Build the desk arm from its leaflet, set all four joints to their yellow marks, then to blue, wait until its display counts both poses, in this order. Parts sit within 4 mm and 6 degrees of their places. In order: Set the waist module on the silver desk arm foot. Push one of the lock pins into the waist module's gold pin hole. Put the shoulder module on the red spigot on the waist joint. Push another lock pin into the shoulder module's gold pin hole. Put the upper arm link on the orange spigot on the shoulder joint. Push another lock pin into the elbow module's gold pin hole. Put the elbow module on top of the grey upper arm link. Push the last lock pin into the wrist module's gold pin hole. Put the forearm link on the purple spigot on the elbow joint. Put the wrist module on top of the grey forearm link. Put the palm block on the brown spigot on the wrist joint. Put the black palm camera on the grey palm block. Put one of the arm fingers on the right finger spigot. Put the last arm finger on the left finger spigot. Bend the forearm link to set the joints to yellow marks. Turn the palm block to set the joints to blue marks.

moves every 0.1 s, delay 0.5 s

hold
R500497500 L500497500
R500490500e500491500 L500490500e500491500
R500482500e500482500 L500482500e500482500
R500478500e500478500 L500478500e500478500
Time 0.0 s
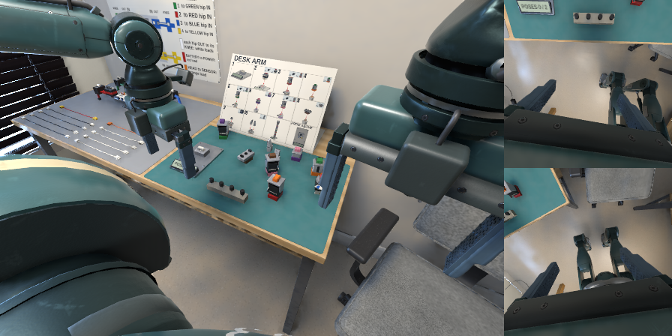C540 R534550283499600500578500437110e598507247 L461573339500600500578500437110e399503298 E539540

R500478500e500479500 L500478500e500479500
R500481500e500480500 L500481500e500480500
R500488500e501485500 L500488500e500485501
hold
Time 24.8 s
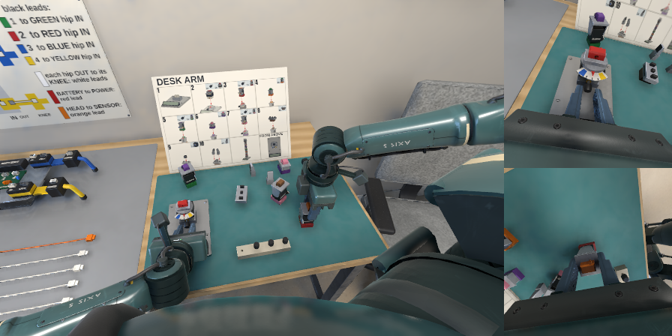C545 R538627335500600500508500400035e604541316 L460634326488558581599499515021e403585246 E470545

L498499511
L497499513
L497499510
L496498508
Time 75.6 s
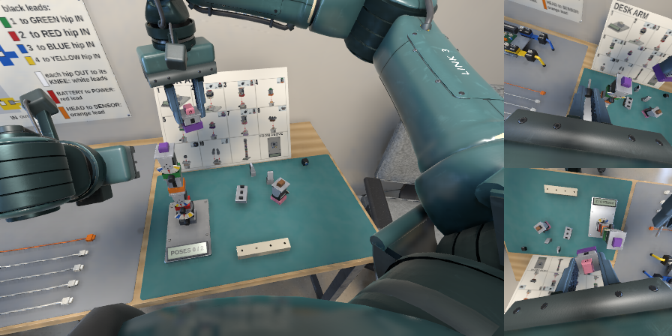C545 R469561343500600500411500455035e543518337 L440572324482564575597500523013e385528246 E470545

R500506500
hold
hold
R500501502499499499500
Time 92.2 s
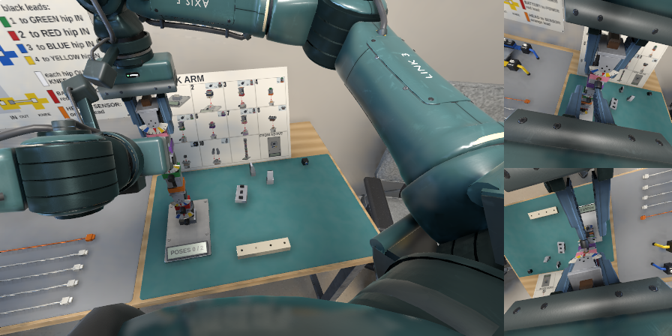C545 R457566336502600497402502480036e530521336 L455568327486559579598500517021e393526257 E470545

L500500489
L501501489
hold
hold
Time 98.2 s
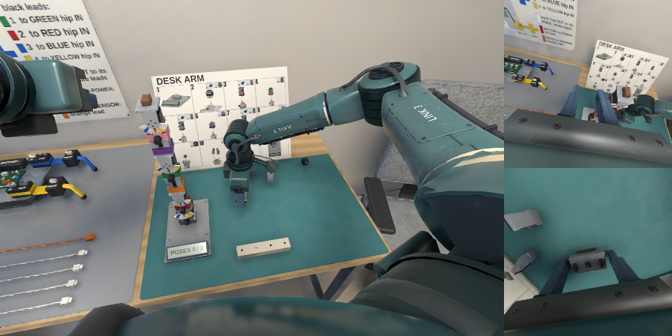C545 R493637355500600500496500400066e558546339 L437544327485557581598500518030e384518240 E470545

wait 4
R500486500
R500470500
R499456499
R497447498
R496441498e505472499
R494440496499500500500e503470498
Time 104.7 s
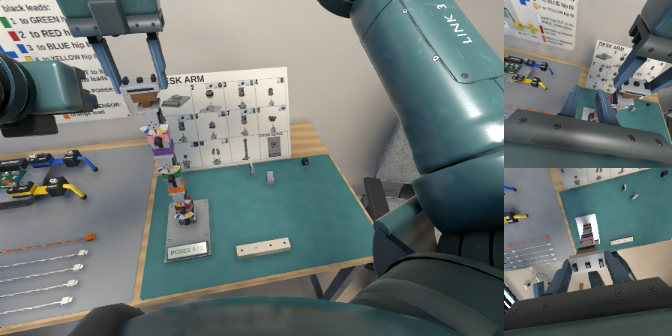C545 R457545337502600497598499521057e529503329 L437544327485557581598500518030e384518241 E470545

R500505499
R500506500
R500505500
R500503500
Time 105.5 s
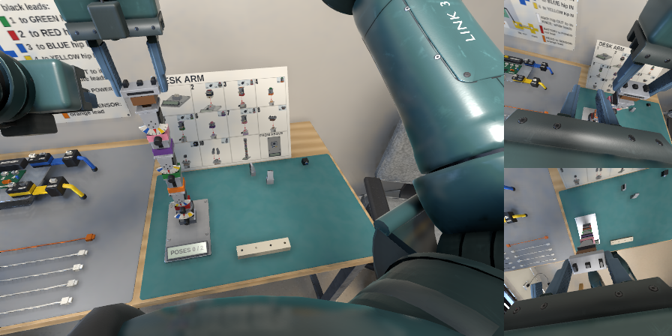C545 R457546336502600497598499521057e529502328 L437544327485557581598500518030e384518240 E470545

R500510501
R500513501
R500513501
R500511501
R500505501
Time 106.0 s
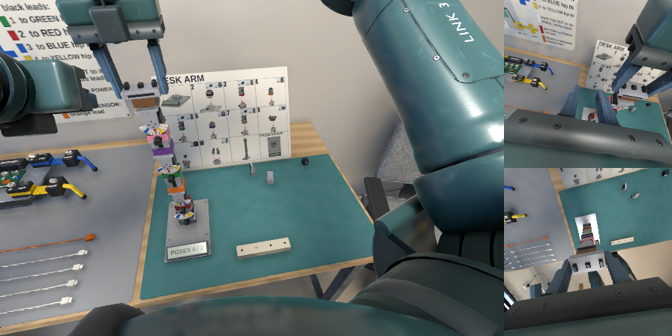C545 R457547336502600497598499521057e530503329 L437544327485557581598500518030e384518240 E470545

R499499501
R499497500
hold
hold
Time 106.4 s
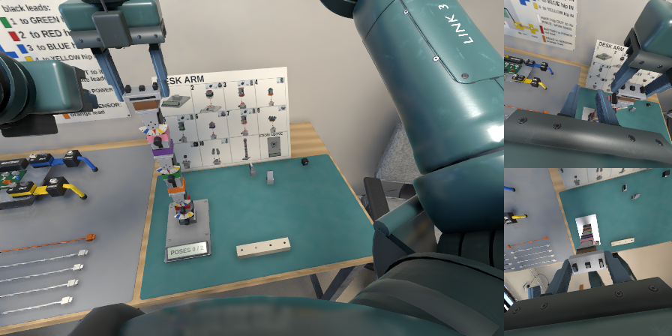C545 R457548337501600498598499521057e530503329 L437544328485557581598500518030e383518241 E470545

R500500500500500500500
hold
hold
hold
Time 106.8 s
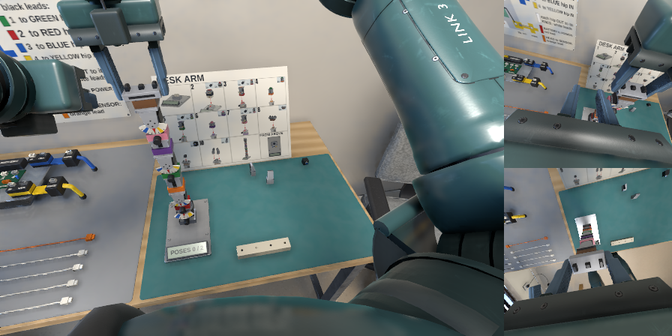C545 R457547336502600498598498521057e530503329 L437544327485557581598500518030e384518240 E470545

R500500500500500500515
hold
hold
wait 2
R500492499 L503500496502500500500
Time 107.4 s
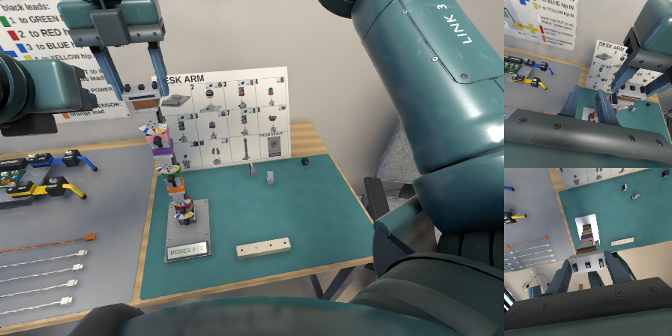C545 R457547336502600498598498521057e529503329 L437544327485557581598500518030e384518240 E470545

R501481499 L509499490505500501540
R502469500 L521498491509500502540
R503461501500499501464 L535498498514500503540
R511465507 L542499501516500503540
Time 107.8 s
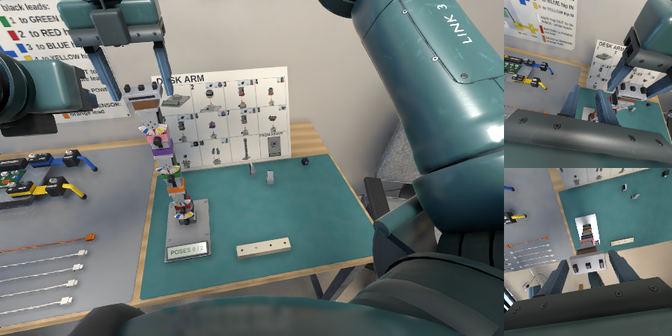C545 R457547336502600498598498521072e529503329 L437544327485557581598500518030e384518240 E470545

R522477513500499500500e514489497 L542500500516500503533e528500536
R532497520e528493502 L531501503513500502500e524501528
R539519524500499500500e539504509 L515503509509500502500e514504517
R541534526500499500500e544515514 L504504509504500501500
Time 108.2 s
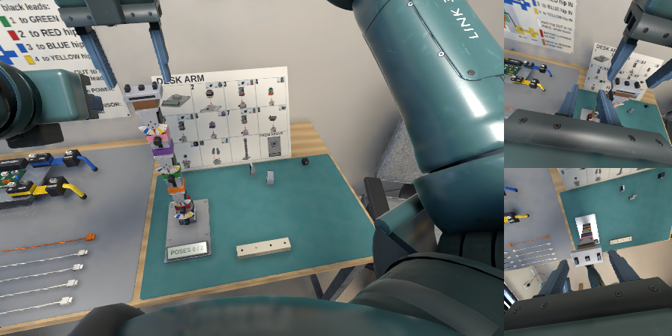C545 R457540337502600498598498521072e529500327 L441543325484551585598500518039e385518242 E470545

R540540526500499500500e542520514 L501502505
R540542525500499500500
R540543524
R539543524500499500500
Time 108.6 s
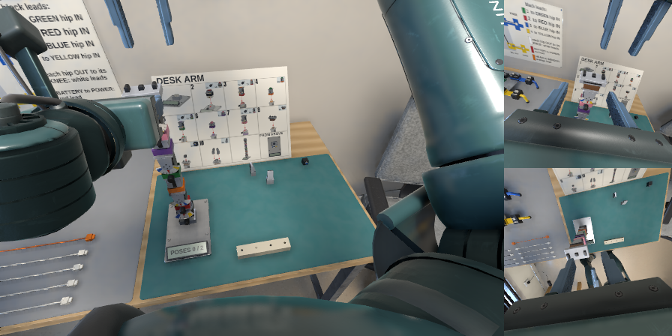C545 R466530342501600498597499522042e535496326 L458543325482530594598500518075e395518256 E470545

R539543524500498500500
R539542524
R540542524501499500500 L500500500501500500500
R540542524501499500500
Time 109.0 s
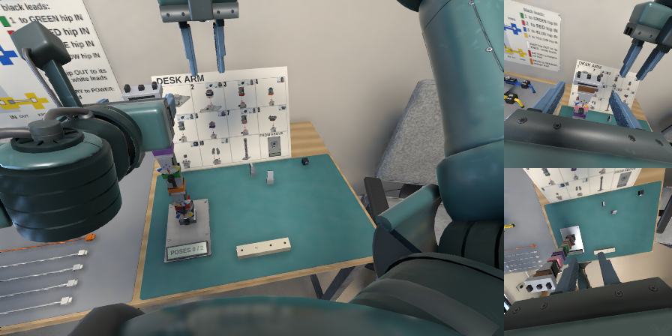C545 R483546353501600498597499524036e554504332 L459544328482526595598500518081e397519258 E470545

R539542525
R539542525500499500500
R540542525
R540542524501499500500
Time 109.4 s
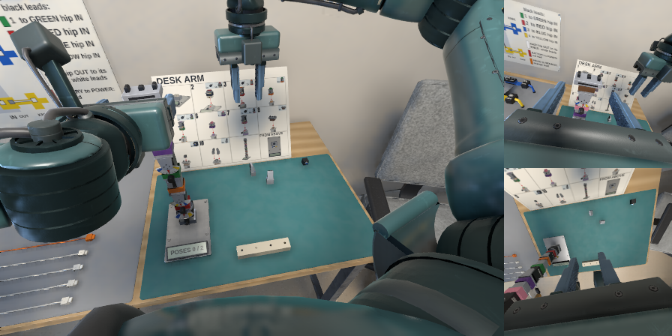C545 R501565364501600498597500526036e568515333 L459544328482526595598500518081e397519258 E470545

R539543523501498500500
R537545522
R534547521501499500500e501515501
R529551518501499500500e496514503
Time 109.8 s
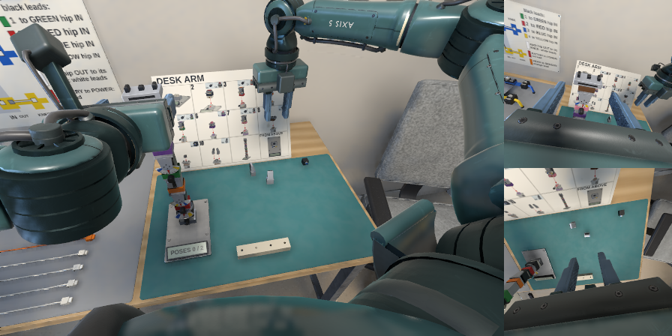C545 R518584374500600499596500527036e579525332 L459544328482526595598500518081e397520258 E470545

R522554515501499500500e491519504
R513549509501499500500 L500500500
R506541504501499500500
R501525502
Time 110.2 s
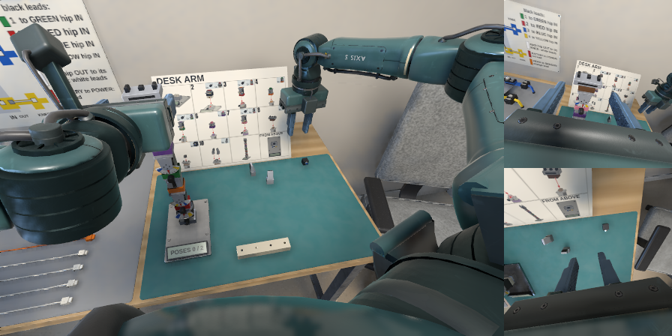C545 R535603385500600499596501529036e584533331 L459544328482526595598500518081e397520258 E470545

R499510501
hold
hold
R500501500 L500501502
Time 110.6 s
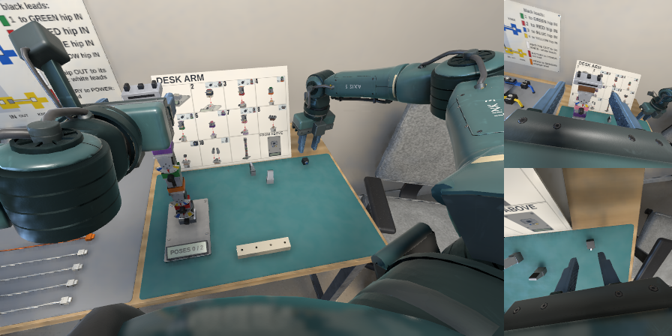C545 R545625391500600499595501531036e581540332 L459544328482526595598500518081e397519258 E470545

R502508504501503500500 L497503511499499498500
R502515507501506499464 L495506522499499497500
R501512504 L495507526
L496507523500500499500e503504504
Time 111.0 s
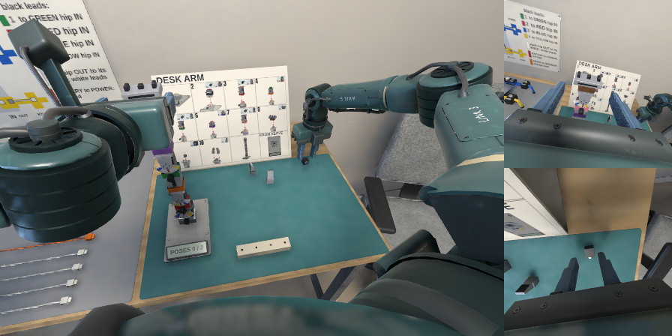C545 R545632391499600499595501531036e579544333 L459544328482526595598500518081e397519258 E470545

L498503513
hold
R500500500
L500500500500500500460
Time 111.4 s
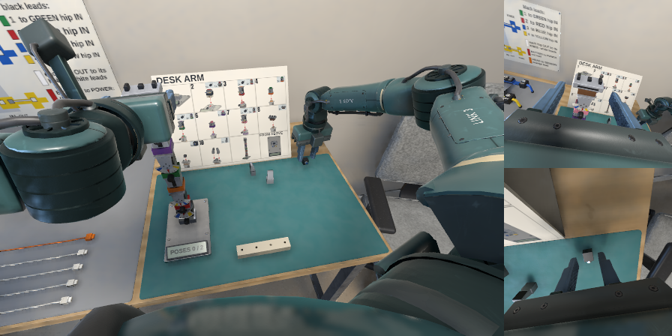C545 R546635393500600500596500527036e577546334 L458545333482527595598498519081e397521259 E470545

L500500500500500500460
L500500500500500500460
L500500500500500500460
L500500500500500500460
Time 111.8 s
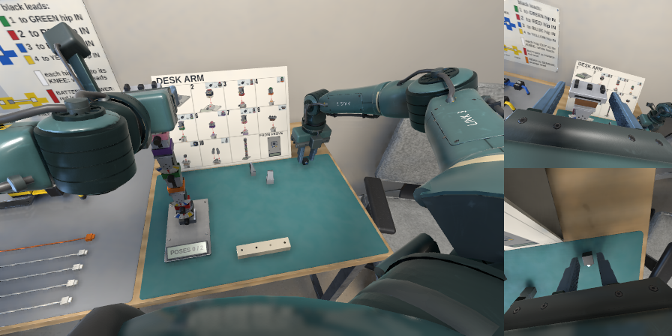C545 R546637393500600500597500526027e576546334 L457547339482527595598497519081e397523260 E470545

L500500500500500500490
L500500500500500500490
L500500500500500500490
hold
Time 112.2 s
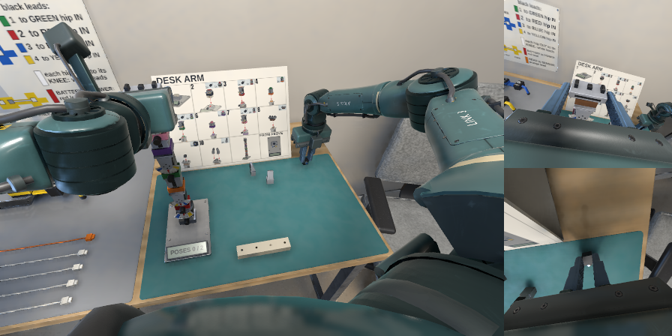C545 R546637393500600500597500526017e576546334 L457547339482527595598497519060e397523260 E470545

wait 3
R499487499500501500500
R495474497
R485463490
R473458483499501501500
R466456479
R464458477
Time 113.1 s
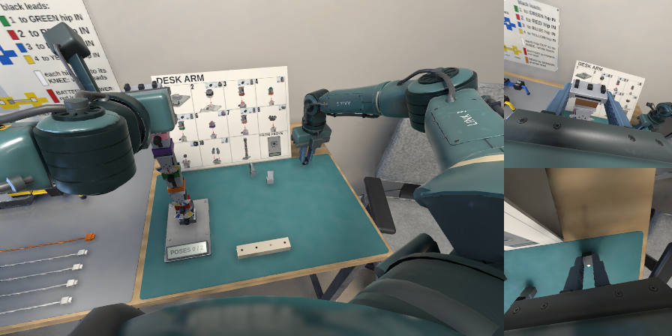C545 R545636393500600500597499526017e576546334 L457547339482527595598497519057e397523260 E470545

R463459476499501500500
R462458476e494480501
R462457476
R464458477499501500500
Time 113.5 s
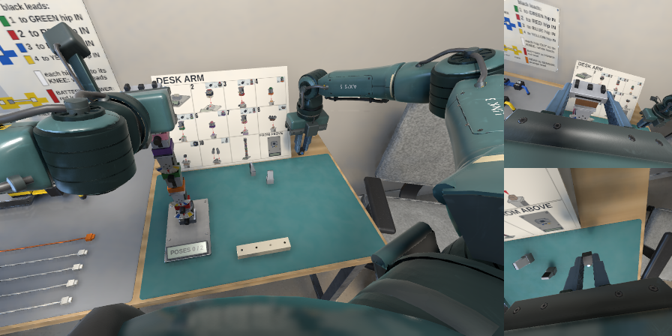C545 R537619388500600501597500524017e581539333 L457547339482527595598497519057e397523260 E470545

R464457477
R464456477500501500500
R464456477
R465455478e477477502
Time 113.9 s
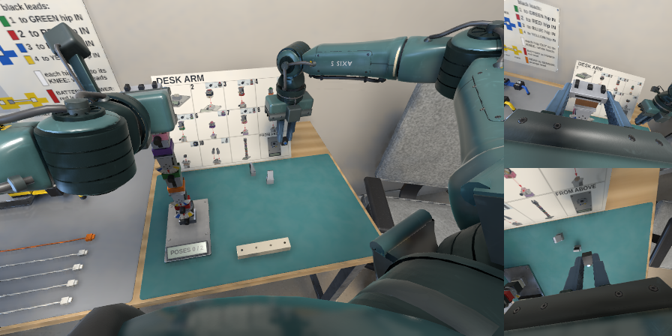C545 R521600377500600501597500524017e580531332 L457547339482527595598497520057e397523260 E470545

R465454478499501500500e475475500
R466454478e473476499
R466455479500501500500e472477497
R466454479500501501500e470476496
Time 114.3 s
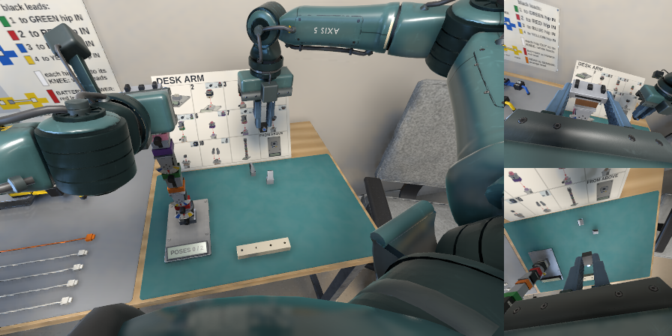C545 R506581367500600501597500522017e574523334 L457547339482527595598497520057e397523260 E470545

R466454478e469477494
R466453478e466476491
R466455478500501500500
R465456478
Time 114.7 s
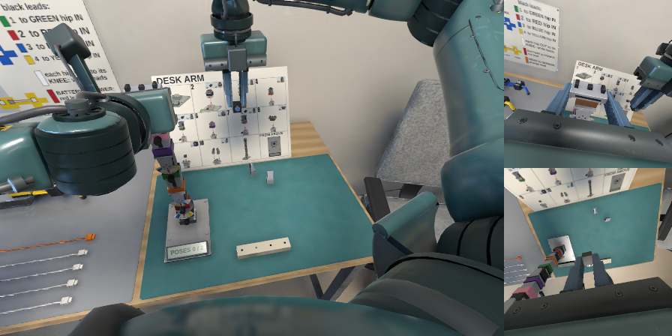C545 R491561358500600500598499521017e563513334 L457547339482527595598497520057e397523260 E470545

R464461477
R466470478
R472492482500501501500
R480514488
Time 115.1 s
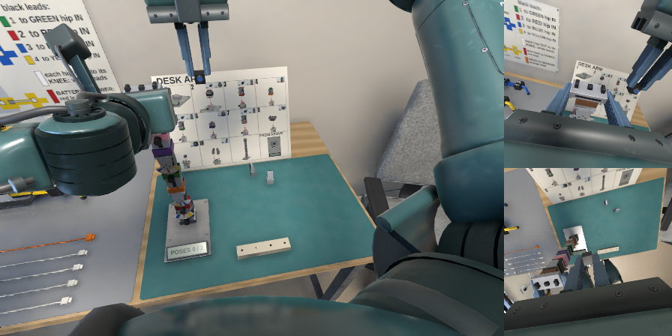C545 R476541348500600500598500520017e549503331 L457547339482527595598497520057e397523260 E470545

R490527495
R496528499500500500500e502508506
R500517500e503503503
R501506500
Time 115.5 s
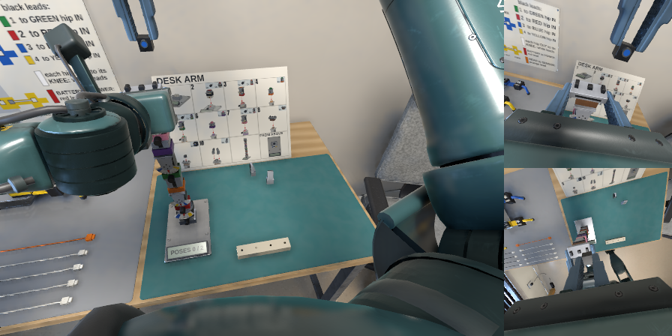C545 R461526338500600500598500520017e532495324 L457547339482527595598497520057e397523260 E470545

hold
hold
R499502500500500498500
R499505500500499497500
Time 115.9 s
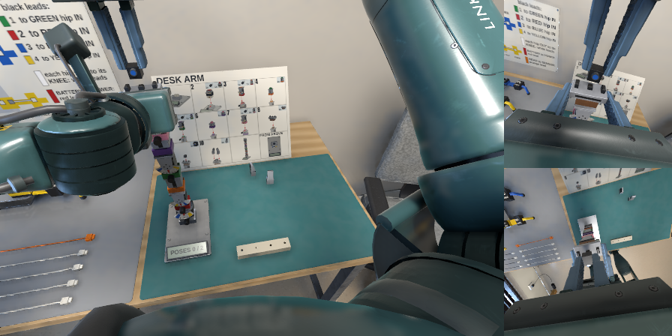C545 R457536336500600500598500519017e529497325 L457547339482527595598497519057e397523260 E470545

R500506501
R500505501
R500504500
R500504500
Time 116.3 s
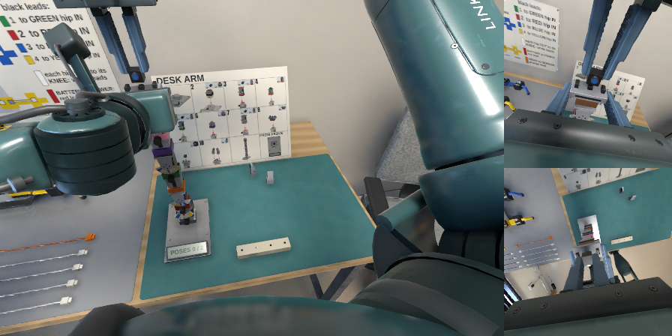C545 R457537336500600500598500519017e530497326 L457547339482527595598497519057e397523260 E470545

R500503500
hold
hold
R500503500
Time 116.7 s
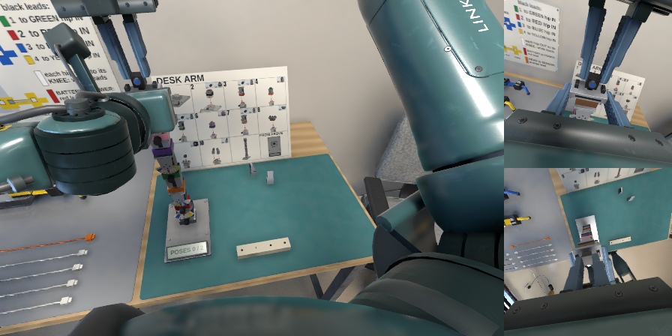C545 R457539336502600500598498520017e529498326 L457547339482527595598497520057e397523260 E470545

R500506500
R500509500
R500513501
R500513501
R500511501
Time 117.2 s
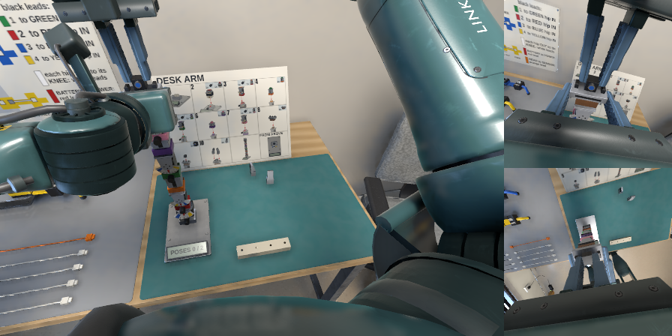C545 R457540336502600500598498519017e529499326 L457547339482527595598497519057e397523260 E470545

R500505501
R500498501
R500497501
hold
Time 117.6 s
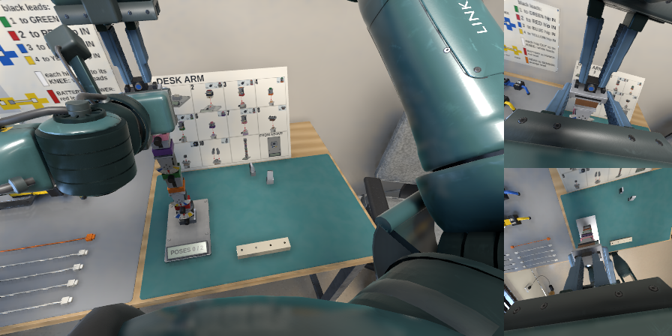C545 R457541336502600501598498519017e529499327 L457548339482527595598497519057e397523260 E470545

hold
R500500500
hold
hold
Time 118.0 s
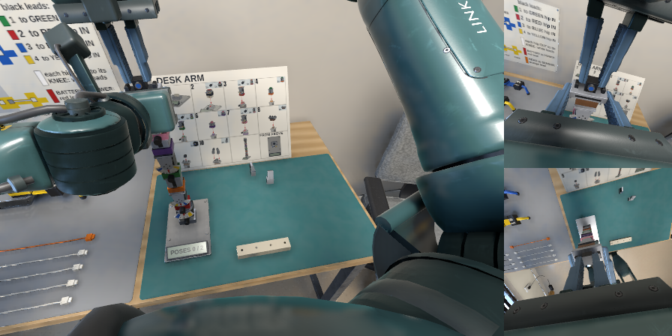C545 R457541336502600500598498519017e529499326 L457547339482527595598497519057e397523260 E470545

hold
R500500500500500500510
R500500500500500500509
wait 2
R500494499500501500500
R501480499500503499500
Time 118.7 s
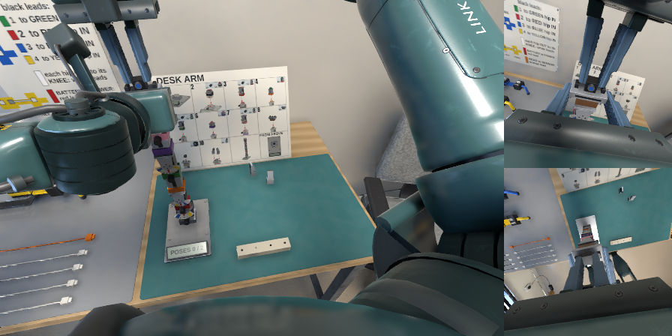C545 R457541336502600500598498519017e529499326 L457547339482527595598497519057e397523260 E470545

R501465500500507500510
R502454501500511500500
R505453503500513500500e492478480
R510465508500512501500e499480483
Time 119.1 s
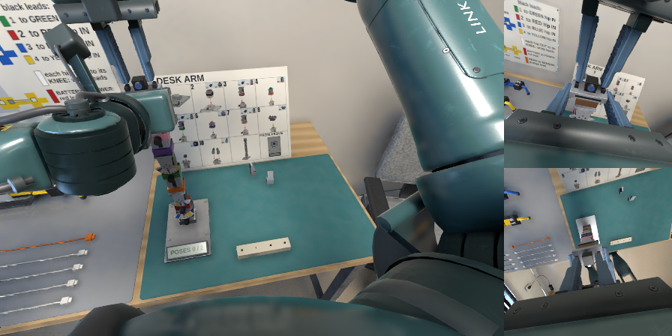C545 R457540336502600500598498519026e529499326 L457547339482527595598497519057e397523260 E470545

R515486514500512501500
R520514519500513500500
R521536522500514500500
R521547522500516500500
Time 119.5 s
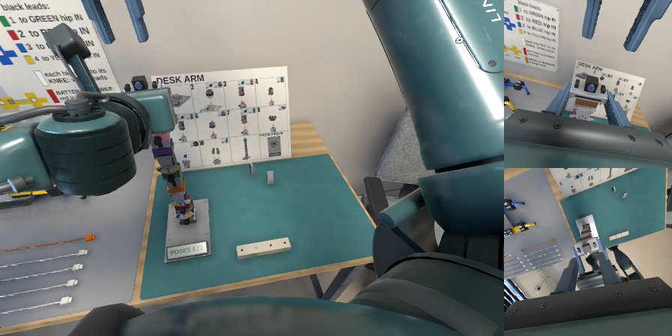C545 R458524337503600500600497507036e526494322 L457547339482527595598497519057e397523260 E470545

R521551521500517500500
R521553520500517501500e528517515
R520552520501517501500
R520553520500517500500
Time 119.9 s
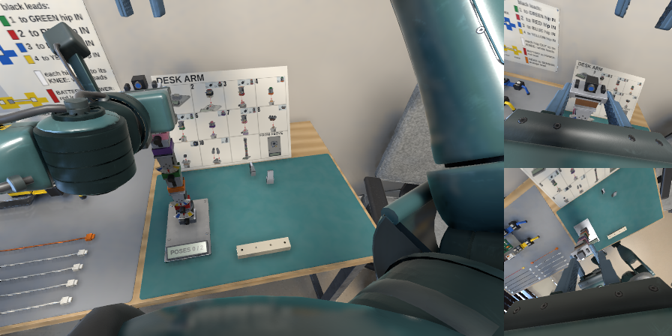C545 R465523343502600499599498487036e530490320 L457547339482527595598497519057e397523260 E470545

R520553520500517500500
R521552521500517500500
R522551521500517501500
R522552521501517501500
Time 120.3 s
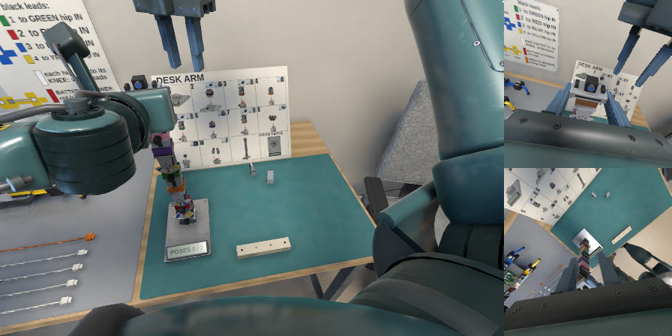C545 R474545352501600499593499462036e543497328 L457547339482527595598497519057e397523260 E470545

R522552522501517500500
R522551522501516500500
R522551522501516500500
R522551521501517501500
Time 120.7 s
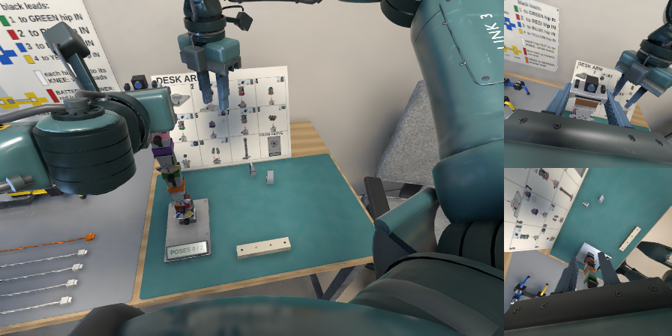C545 R483568361501600499580498440036e551507333 L457547339482527595598497519057e397523260 E470545

R520552519501517501500
R517553516501517500500
R512550512500515500500e492522504
R506541507500511500500
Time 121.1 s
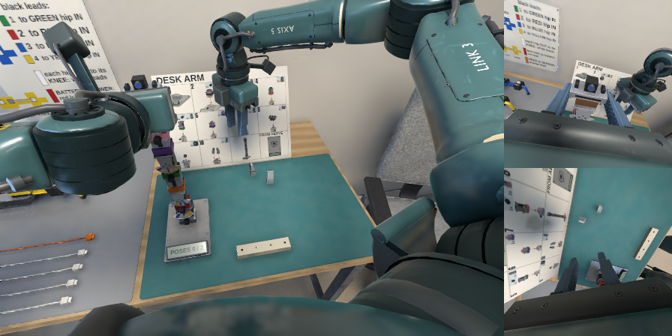C545 R492591370501600500562499421036e557517336 L457547339482527595598497519057e397523260 E470545

R502528503501507500500
R501514501
hold
hold
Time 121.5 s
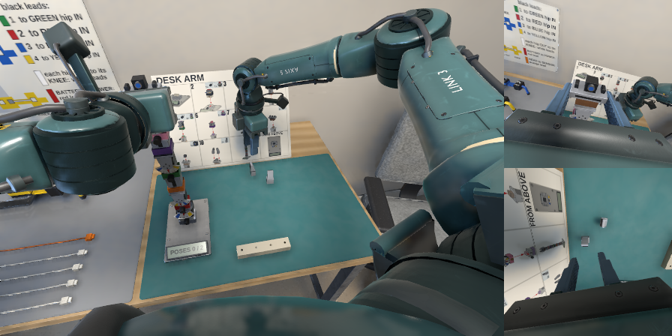C545 R500614378500600500539500408036e558529339 L457547339482527595598497519057e397523260 E470545

hold
hold
R499505501500506501500
R499511502500512501500
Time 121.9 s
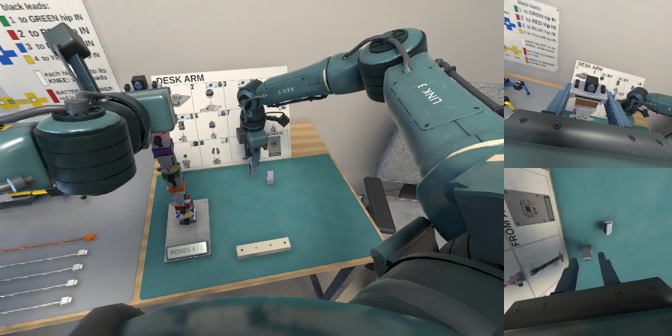C545 R501625379501600500531500405036e555535339 L457547339482527595598497519057e397523260 E470545

R499518501500509501500
R500520500
R500514501
hold
R500500500
R500499500500500500464
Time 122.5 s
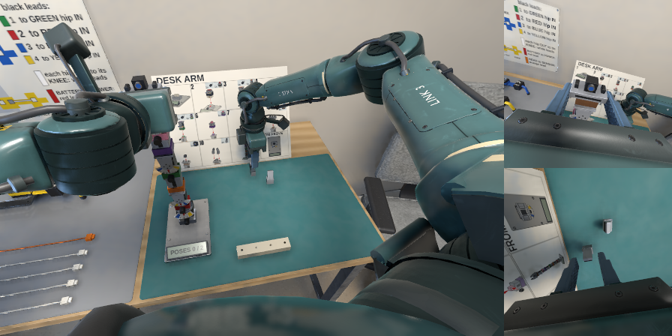C545 R501627379500600500523500403036e554536339 L457547339482527595598497519057e397523260 E470545

hold
R500500500
hold
hold
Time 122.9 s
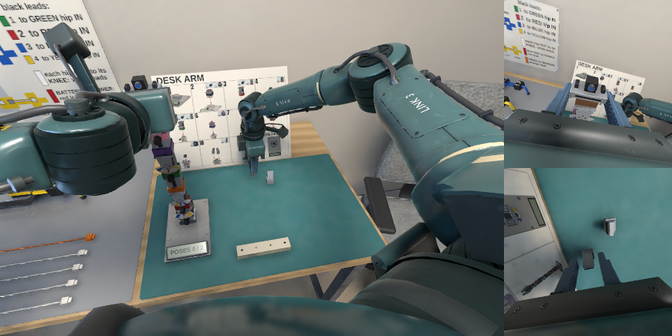C545 R501633379499600500520500402036e553540340 L457547339482527595598497519057e397523260 E470545

hold
hold
hold
R500487499
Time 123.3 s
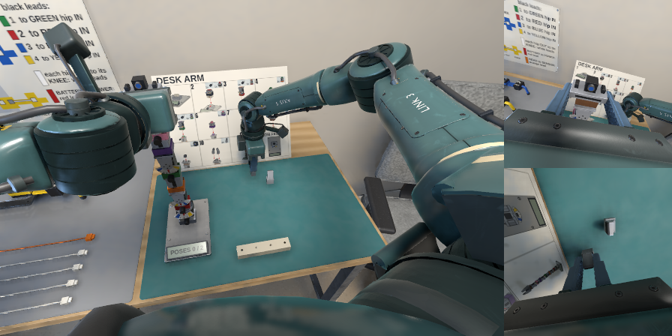C545 R501633380499600500520500402017e553540340 L457547339482527595598497519057e397523260 E470545

R500472499
R497457497
R494448492
R489444488e506469496
R485444484e502469495
R482446480e500471494
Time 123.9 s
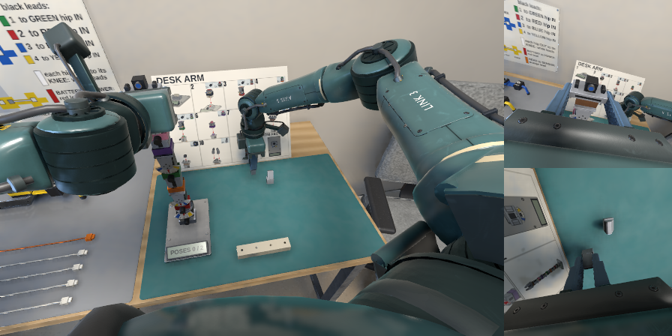C545 R501629379499600500520500402017e553538339 L457547339482527595598497519057e397523260 E470545

R480447478499501500500e497473494
R479448477
R478448476
R478449476
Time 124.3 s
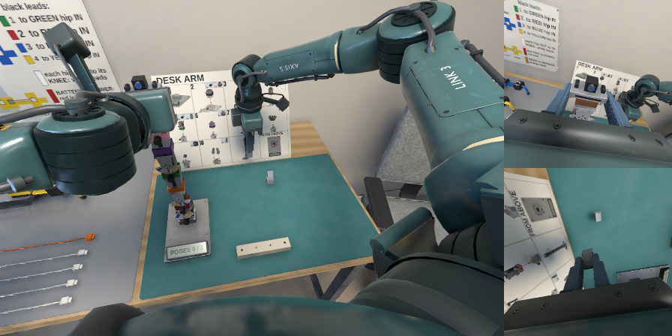C545 R497606376499600501520501402017e558527338 L457547339482527595598497519057e397523260 E470545

R478449476
R479449477e485475490
R479448477e483474488
R479448477e482476487
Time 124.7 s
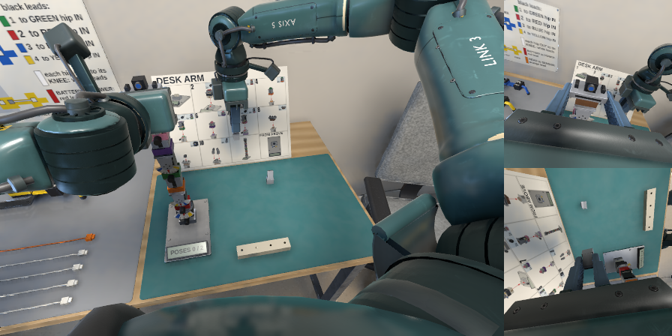C545 R489583366499600500519500402017e557515336 L457547339482527595598497519057e397523260 E470545

R479448477500501500500
R479448477
R479449477
R480453478
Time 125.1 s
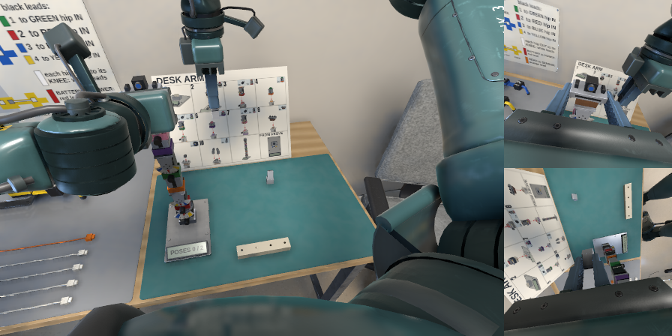C545 R480560356500600500519500402017e552504332 L457547339482527595598497519057e397523260 E470545

R481460479
R484481482
R488504487
R493520494e500502502
